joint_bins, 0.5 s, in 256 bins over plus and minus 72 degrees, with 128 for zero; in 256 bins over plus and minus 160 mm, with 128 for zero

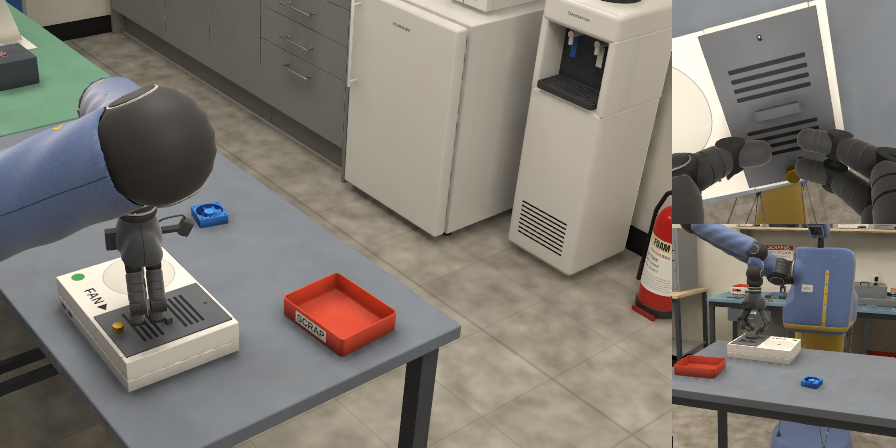R joints 128 43 -123 130 -69 18 -78, 589 -219 94, -1 0 -100, -33 -94 0, 22, tips 0 -23 158, 15 22 160, -15 22 160. Torso joints 629. Camera 14 -1387 1020, 55 66 -51, 79 -62 5

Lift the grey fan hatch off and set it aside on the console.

125 128 131 123 125 127 218 38 128 128 128 128 128 128 128 128 128 128
